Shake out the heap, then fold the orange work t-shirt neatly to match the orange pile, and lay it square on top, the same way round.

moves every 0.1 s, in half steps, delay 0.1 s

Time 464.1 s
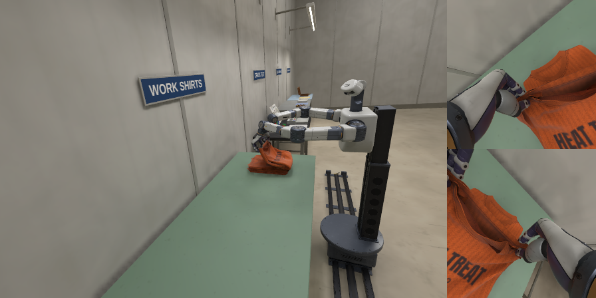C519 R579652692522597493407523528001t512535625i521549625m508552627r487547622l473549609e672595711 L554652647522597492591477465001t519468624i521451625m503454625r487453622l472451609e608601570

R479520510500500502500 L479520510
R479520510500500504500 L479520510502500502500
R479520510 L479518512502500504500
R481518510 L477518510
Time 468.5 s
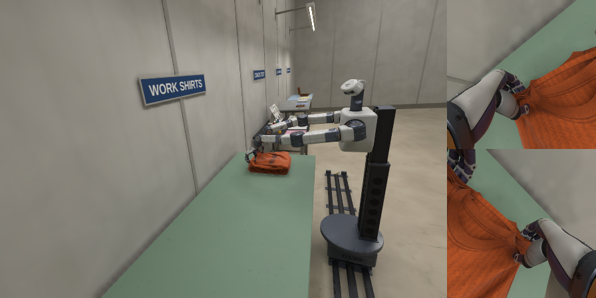C519 R565676698513599496405514529031t515524625i521570625m504570625r488570622l472572609e663611699 L540676653510599496593489464031t515476624i521430625m504431625r487430622l473428609e613614584

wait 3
R498500500 L498500500
R494498503500500504500 L496498502502500504500
R488498505503500508500 L492498505503500508500
R483498508505500512500 L486498505503500512500
R479500510505500514500 L483498508505500514500
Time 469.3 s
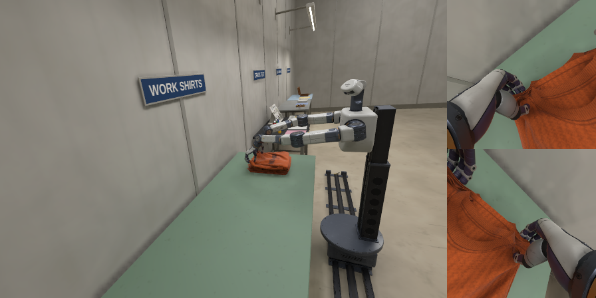C519 R563675699510599497405510529031t515524625i521570625m504570625r488570622l472572609e663611699 L539675653506600497593493464031t515476624i521430625m504431625r487430622l473428609e613614584

R479500510503500516500 L483498508507500515500
R479498510503500516500 L483498508505500516500
R479498510505500516500 L483498508505500516500
R479498510505500516500 L483498510505500516500
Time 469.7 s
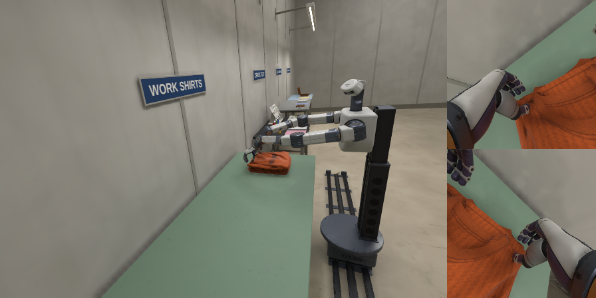C519 R559675701499600500404499529031t515524625i521570625m504570625r488570622l472572609e664612699 L535675655496600501593504464031t515476624i521430625m504431625r487430622l473428609e613615583

R479498510505500516500 L483500508505500516500
R479498510503500516500 L483498508505500516500
R479498510503500516500 L483498508507500513500
R483494510505500514500 L484494505505500512500
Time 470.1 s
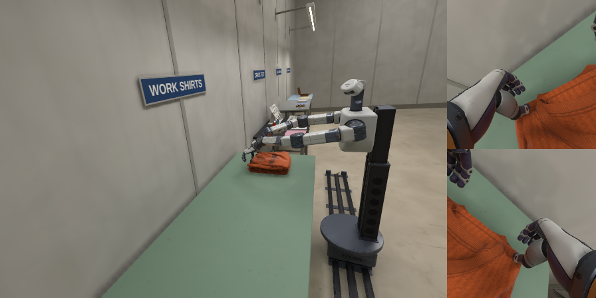C519 R553674703487599504405487529031t515524625i521570625m504570625r488570622l472572609e664613699 L531674657484599506592517464031t515476624i521430625m504431625r487430622l473428609e613616582

R487486507503500512500 L488486503505500510500
R492474505503500508500 L492474503503502508500
R498464504e505476514 L494464499502504504500e491476487
R500458504500500502500e505470514 L498458498500506500500
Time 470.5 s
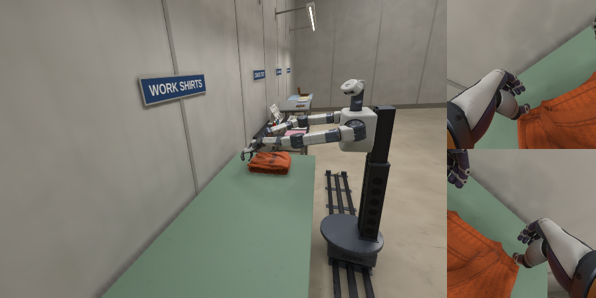C519 R551670705481598506406481528031t515524625i521570625m504570625r488570622l472572609e664611701 L529670658479597508590523464031t515476624i521430625m504431625r487430622l473428609e612614581

R502458504500500502500 L497458494500504500500
R506458503 L503458494500504500500
R514458501 L509458489500504498500
R524456498498500498500 L518458480498504496500
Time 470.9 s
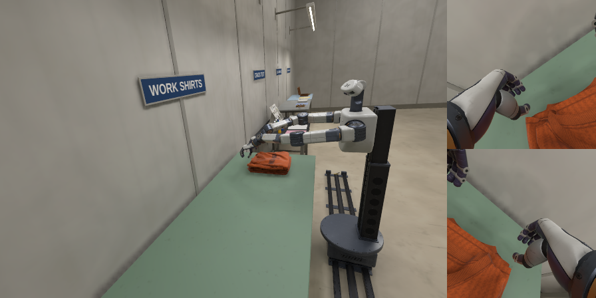C519 R552662705480598506406480528031t515524625i521570625m504570625r488570622l472572609e666606705 L529662657479597509589523461031t515476624i521430625m504431625r487430622l473428609e610609576

R540456494497502494500 L530458473497504494500
R550456493497502492500 L539456466497504492500
R553456491497502492500 L543456464497504492500
R551458491497500492500e533460535 L541456464495504492500e495464444
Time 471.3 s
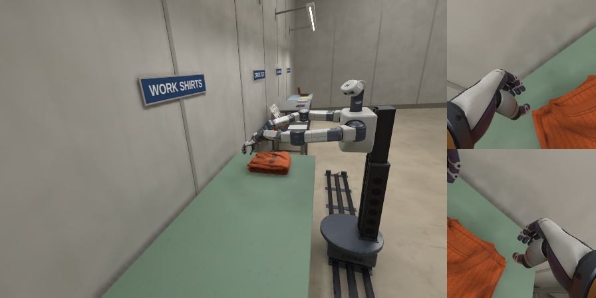C519 R562652704484599505406484530031t515524625i521570625m504570625r488570622l472572609e673599713 L536652650484598508589518458031t515476624i521430625m504431625r487430622l473428609e607604564

R551458491497500492500 L541458464495502492500
R552458493497500492500 L541458464495502490500
R551458491497502492500 L541458464495504490500
R551456491497502490500 L541456464497504490500
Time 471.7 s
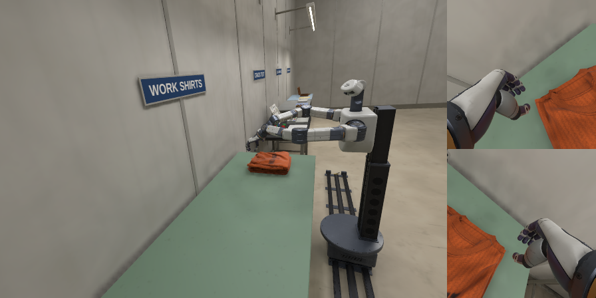C519 R572644702489599503406488531031t515524625i521570625m504570625r488570622l472572609e680592719 L545644643489599505589512456031t515476624i521430625m504431625r487430622l473428609e607598554

R551456491497500490500 L543456464497504492500
R551456491497500492500 L541458464495504492500
R551458491497500492500e532468517 L541456466495504492500
R552458493497502492500 L541458466495502492500e508472461
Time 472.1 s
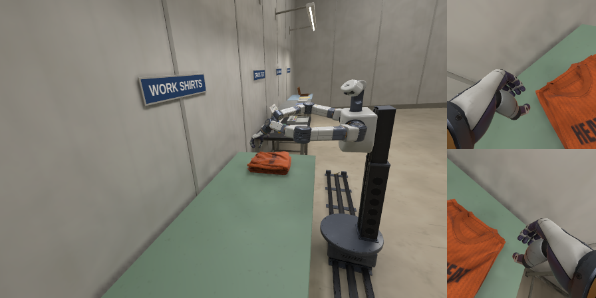C519 R583635700494600502405494531031t515524625i521570625m504570625r488570622l472572609e687586724 L554635635494600503588506453031t515476624i521430625m504431625r487430622l473428609e608593544

R552458493497502492500 L541458464495502492500e509468465
R545460492497500492500 L537462466495502492500
R535468493497500492500 L530468475497502492500
R524480498 L519480484
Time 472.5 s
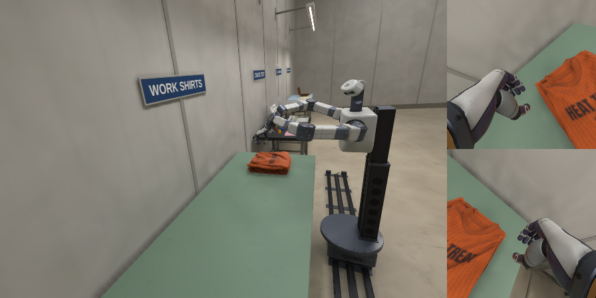C519 R592628699498600500405498532031t515524625i521570625m504570625r488570622l472572609e692581726 L561628629498600500588502452031t515476624i521430625m504431625r487430622l473428609e610588538

L507492493
L502498498
R500500500
hold
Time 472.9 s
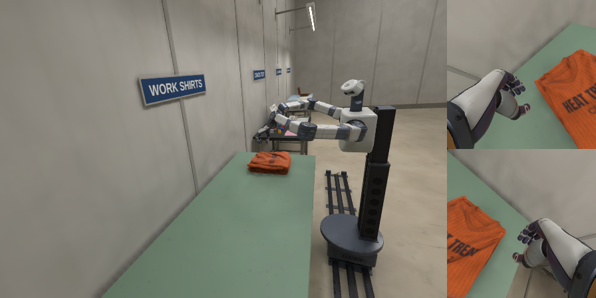C519 R594626699500600500405500532031t515524625i521570625m504570625r488570622l472572609e693580727 L563626628500600500588500452031t515476624i521430625m504431625r487430622l473428609e610588537

R502500498 L500500502
R505510491 L497510506500502498500
R509524485 L493524515
R516542474 L488542525498500496500
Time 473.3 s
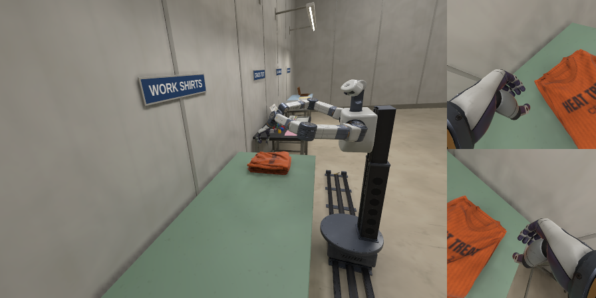C519 R595628697500600500405500532031t515524625i521570625m504570625r488570622l472572609e693581727 L562628629501600500587499451031t515476624i521430625m504431625r487430622l473428609e609589538

R523554466 L485556534
R527560461 L483562538498500496500
R527558461e498512502 L483562536498500496500
R528558459 L483560536498500496500
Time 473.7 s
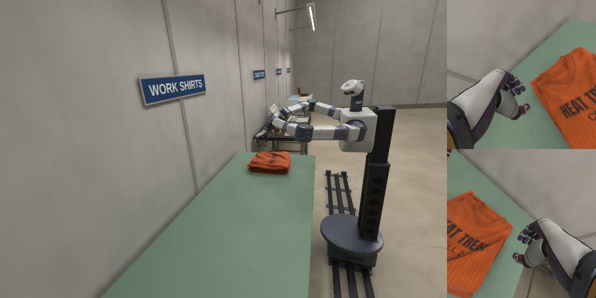C519 R600639690500600500405500532031t515524625i521570625m504570625r488570622l472572609e694584728 L559640636504600498587496451031t515476624i521430625m504431625r487430622l473428609e608594546

R528558457 L483562536498500496500
R528560459 L483562538498500496500e497522553
R527560461 L483562538
R527560461 L483562538498500498500
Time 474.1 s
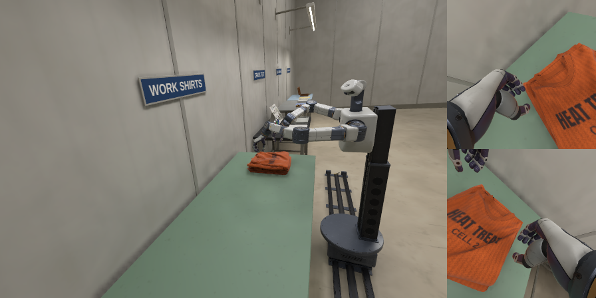C519 R605650683500600500405500532031t515524625i521570625m504570625r488570622l472572609e692589728 L556651643506600496587493452031t515476624i521430625m504431625r487430622l473428609e607599557

R526558459 L483560538498500496500
R525554464e483520492 L485556534
R521552470 L488552527500500498500
R512542481 L492542517
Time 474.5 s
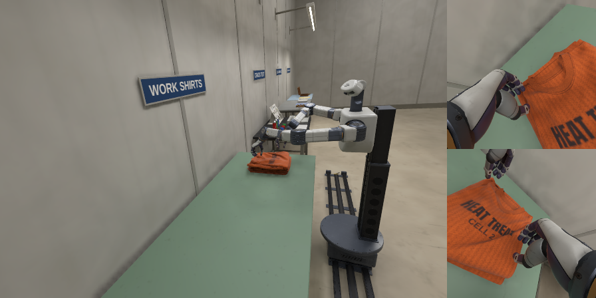C519 R611662674500600500405500532031t515524625i521570625m504570625r488570622l472572609e689593727 L553664650509599495587490452031t515476624i521430625m504431625r487430622l473428609e608606567

R505532491 L497530506
R500524498 L498522500
R500524500 L500522500
R500522500 L500524500
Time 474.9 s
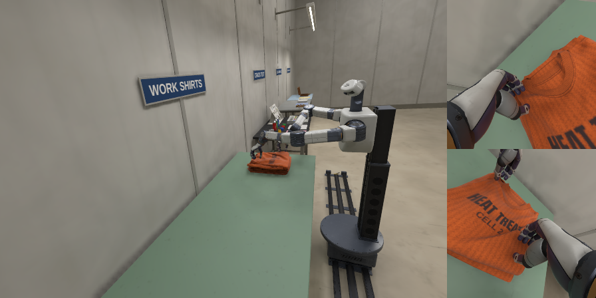C519 R611668673500600500405500532031t515524625i521570625m504570625r488570622l472572609e688597726 L552670651509599495587490452031t515476624i521430625m504431625r487430622l473428609e608609568

R500524500 L500524500
R500524500 L500524500
R500522500 L502522500
R500520500e493504495 L502518500
